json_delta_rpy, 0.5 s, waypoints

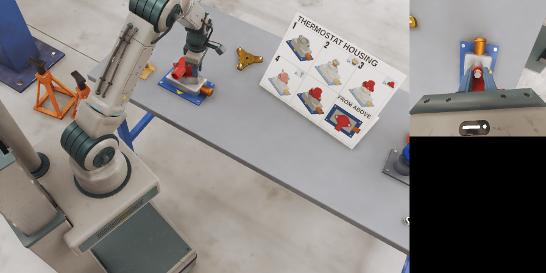R 551 130 111, 1 1 -100, -90 -44 -1, 22. Base. Camera -93 -567 1144, 38 38 -84, 73 -68 2

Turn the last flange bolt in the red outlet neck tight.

{"arm": {"position": {"x": -1.1, "y": 0.2, "z": 0.1}, "rotation": {"roll": 0.2, "pitch": 0.1, "yaw": -17.0}, "grip": 0.00}}
